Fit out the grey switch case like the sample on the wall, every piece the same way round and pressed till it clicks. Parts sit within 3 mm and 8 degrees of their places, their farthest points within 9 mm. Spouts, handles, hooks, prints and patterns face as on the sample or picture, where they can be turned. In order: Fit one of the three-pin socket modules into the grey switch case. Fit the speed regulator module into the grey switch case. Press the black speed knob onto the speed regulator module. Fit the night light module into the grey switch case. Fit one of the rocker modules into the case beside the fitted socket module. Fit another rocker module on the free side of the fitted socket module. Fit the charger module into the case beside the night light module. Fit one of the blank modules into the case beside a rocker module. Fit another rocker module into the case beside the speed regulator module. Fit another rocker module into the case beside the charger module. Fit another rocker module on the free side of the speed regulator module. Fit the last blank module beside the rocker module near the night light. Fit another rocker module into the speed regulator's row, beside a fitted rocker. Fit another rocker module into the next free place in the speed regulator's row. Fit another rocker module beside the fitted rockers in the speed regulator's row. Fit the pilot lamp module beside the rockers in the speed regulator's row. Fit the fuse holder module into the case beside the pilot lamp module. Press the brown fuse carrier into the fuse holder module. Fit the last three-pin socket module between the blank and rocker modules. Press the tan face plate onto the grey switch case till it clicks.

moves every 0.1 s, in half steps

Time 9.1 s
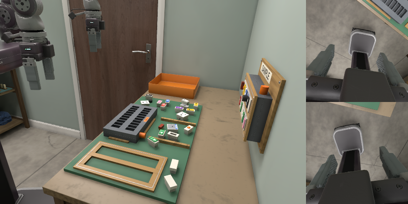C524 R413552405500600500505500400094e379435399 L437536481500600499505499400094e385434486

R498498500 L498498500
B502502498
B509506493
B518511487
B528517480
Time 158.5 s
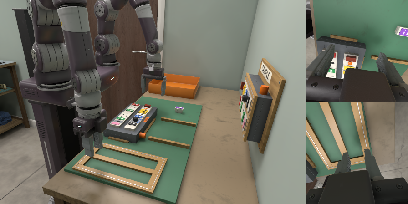C524 R458599377500600500461501408033e442476394 L506590487499600499594500467094e474472501

R499510478498490500500 L580500594
R501508482500492500500 L570498582
R498506486500494500500 L554498565
R498502489 L534498542
L517498521
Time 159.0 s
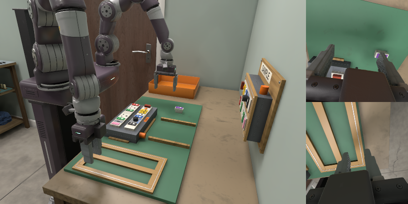C524 R458601373500600500466500406033e443479391 L521590503500600499594500467094e483475511

L505498509
hold
hold
hold
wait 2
R500500500
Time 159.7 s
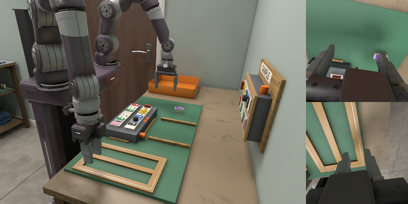C524 R458601373500600500466500406033e443479391 L521590504500600500594500467094e484475511

hold
R498498500
R498498500
hold
hold
R498506500
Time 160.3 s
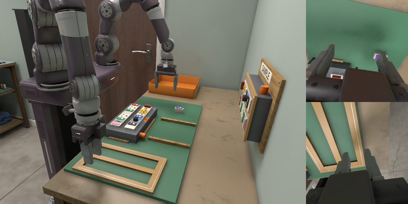C524 R458601373500600500466500406033e443479390 L521590504500600500594500467094e484475511

R498516498
R499530496
R499540496
R496546499
R498542502
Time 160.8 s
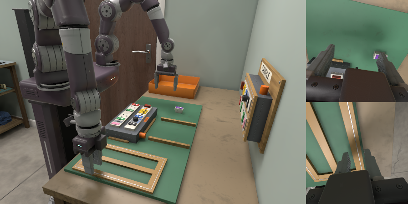C524 R458612372500600500466500406033e446486385 L521590504500600500594500467094e484475511

R498532502
R498518502498500500467
R498506502
hold
R500498502500500500500
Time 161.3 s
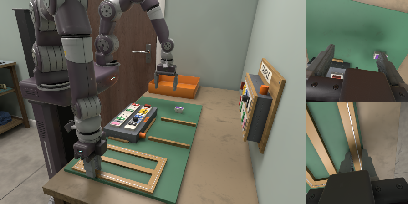C524 R458615372500600500466500406022e448490383 L521590504500600500594500467094e484475511

R500496500
R500486500
R498468502
R498436502
R499414504
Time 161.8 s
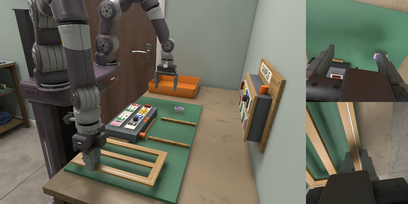C524 R458608372500600499466499406022e445484387 L521590504500600500594500467094e484475511

R501422516500506500500
R505444533502516500500
R508470562502528500500
R510488589500538500500
R513496609500546498500
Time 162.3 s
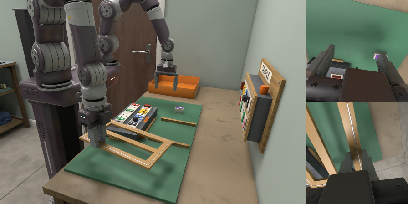C524 R460596384499600499448498414022e442473400 L521590504500600500594500467094e484475511

R513498620502550498500
R513498622502552498500
R513500622502552498500
R515500624502552498500
R513500624502552498500
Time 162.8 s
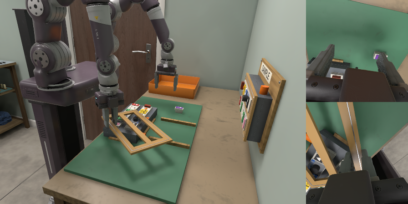C524 R464596416499600498414498449022e447472420 L521590504500600500594500467094e484475511

R515498624502552498500
R515500624504554499500
R513500624504554499500
R513500624502552498500
R515500622503552496500
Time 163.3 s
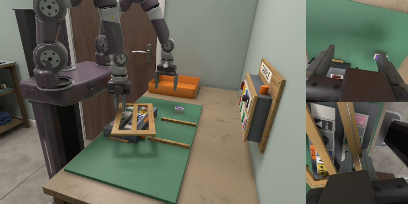C524 R468596448499600498400499496022e448473442 L521590504500600500594500467094e484475511

R514504618503550496500
R512510603502544498500
R510514580502534498500
R506510550502522498500
R502506525502510498500 L498498498
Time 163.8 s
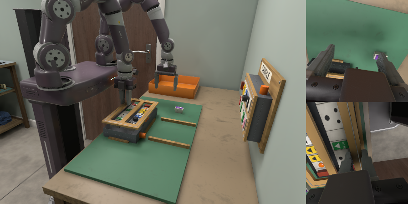C524 R471599473500600499405500532022e449478456 L522590504500600500594500467094e484475511

R500502510502504498500
R498500502
hold
R498498498498500500500
hold
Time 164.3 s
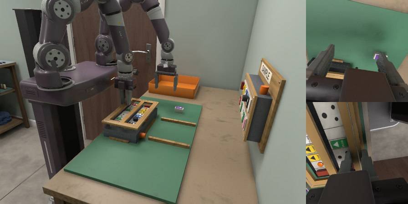C524 R471599473500600500406500533022e450478457 L522590504500600500594500467094e484475511

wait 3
R496498497
hold
R498498498
R498498498
R498498498
hold
hold
R496502499
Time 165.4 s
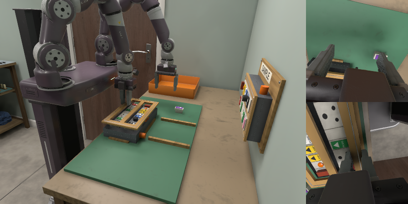C524 R471599473500600500406500533022e450478457 L522590504500600500594500467094e484475511

R496504499
R496506499
R498506500
R498508500
R498508500
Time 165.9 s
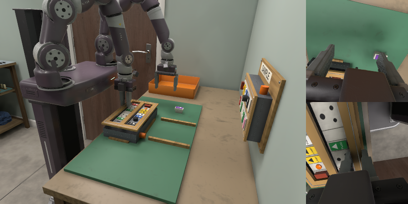C524 R471602473500600500406500533022e451480458 L522590504500600500594500467094e484475511

R498508500
R498506498
R498506498
hold
hold
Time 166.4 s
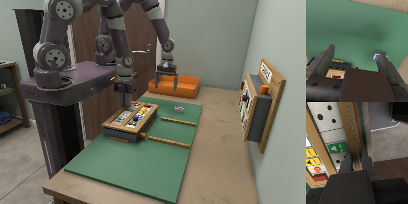C524 R471603473500600500406500533022e452481459 L521590504500600500594500467094e484475511

R498500500500502500510
R498498500500502500506
R498488498
R501478496
R506474485
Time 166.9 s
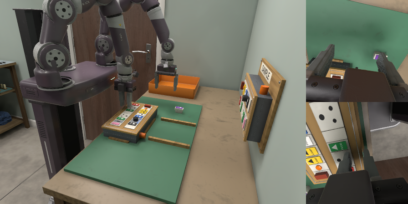C524 R471601473500600500406500534028e450480457 L522590504500600500594500467094e484475511

R513476470500500500472
R525486447
R533496430
R534506426
R530512436
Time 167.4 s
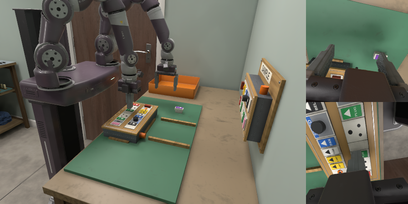C524 R478599459500600500406500534000e454478447 L522590504500600500594500467094e484475511

R521510457
R510506477
R502502490
hold
hold
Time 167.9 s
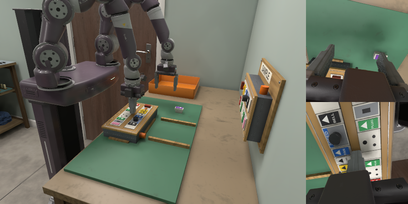C524 R482600453500600500406500534000e457479444 L521590504500600500594500467094e484475511

hold
R500504498
R502508498
R502508498
R500508500
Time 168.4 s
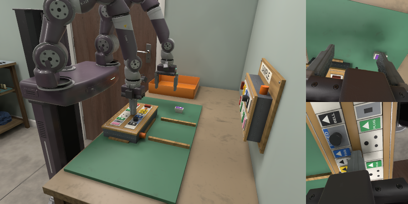C524 R482602452500600500406500534000e458480444 L522590504500600500594500467094e484475511

R496512499
R496514499
R498516500
R498522500
R498524500
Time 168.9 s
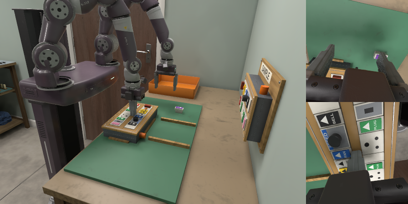C524 R482603452501600500406501534000e459481445 L521590504500600500594499467094e484475511

R498522500
R498514500
R498504500
R498494500
R498486500
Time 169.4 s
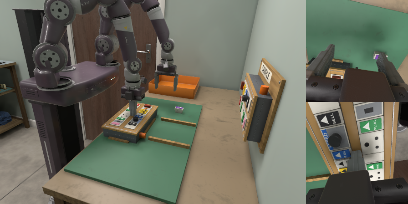C524 R482603452500600500406501534000e459481444 L522591504500600500594500467094e484475511

R498486500
hold
hold
R498498500
hold
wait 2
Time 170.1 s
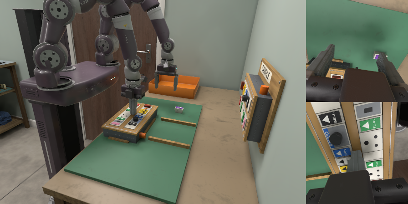C524 R482601453500600500406500534000e458480444 L522590504500600500594500467094e484475511

R498502500
R498508500
R498512500
R498514500
R496518499
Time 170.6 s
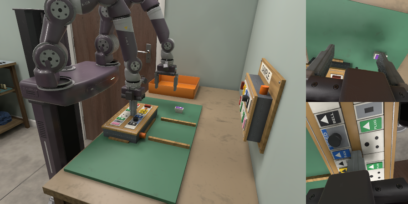C524 R482603453500600500406501534000e459481445 L521590504500600500594500467094e484475511

R496524497
R496526497
R496524497
R496514497
R496504497
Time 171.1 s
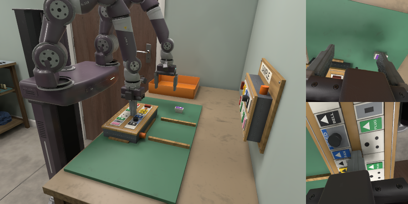C524 R482603453501600500406501534000e459481445 L521591504500600500594500467094e484475511

R496492499
R496484499
R498486500
hold
hold
hold
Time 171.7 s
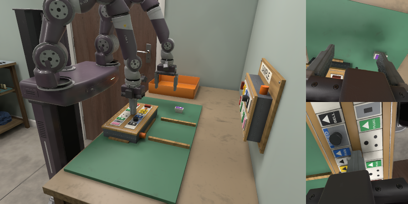C524 R482601453500600500406500534000e458480444 L522590504500600500594500467094e484475511

R496500499
R494502499
R496504501
R496506499
R498510500
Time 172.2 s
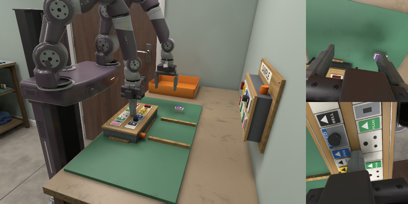C524 R482602453500600500406500534000e458481444 L522590504500600500594500467094e484475511

R498514500
R498518500
R496520499
R496520499
hold
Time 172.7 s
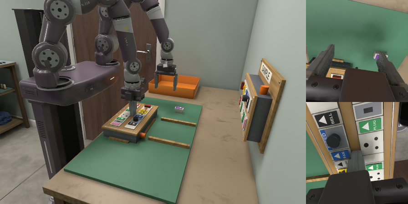C524 R482604453501600500406501534000e460482445 L521590504500600500594500467094e484475511

R496510499
R496498497
R496488499
R498480500
R498484500
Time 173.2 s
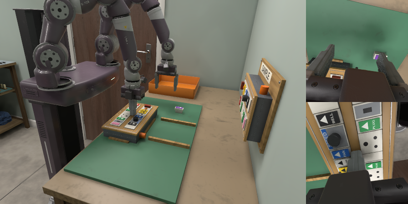C524 R482603453500600500406500534000e458480444 L522591504500600500594500467094e484475511

hold
hold
hold
R498488500
R496470497
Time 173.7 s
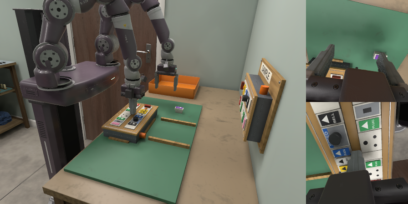C524 R482601453500600500406500534000e457479444 L522590504500600500594500467094e484475511

R495440491
R493420481500500500540
R490426458500500502540
R486448435500500502540
R481472414500500502540
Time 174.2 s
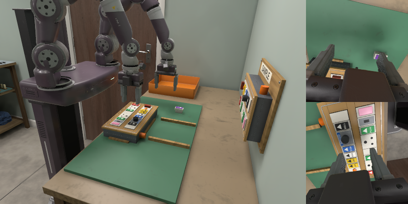C524 R480584444500600500406500534058e445468436 L521590504500600500594500467094e484475511

R477490403500500500536
R474498399
R476500397
R476500399
R475500401
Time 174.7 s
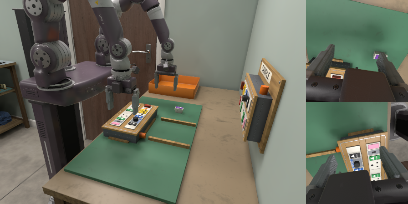C524 R475583418500600501406500533094e440466423 L521590504500600500594500467094e484475511

R477500413
R483500430
R489498454
R494498477
R495498491
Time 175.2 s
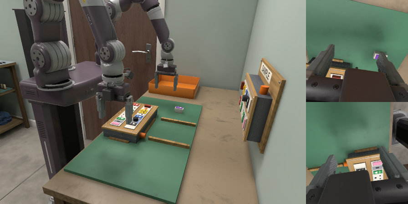C524 R471583402500600501406500534094e439466416 L521590504500600500594500467094e484475511

hold
R498500500
hold
hold
hold
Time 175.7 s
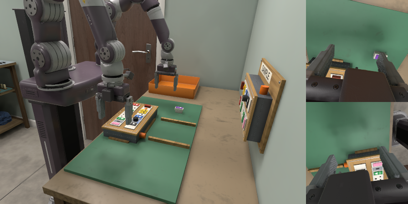C524 R471583401500600500406500534094e439466416 L521590504500600500594500467094e484475511

R498498502
hold
R498498502
hold
hold
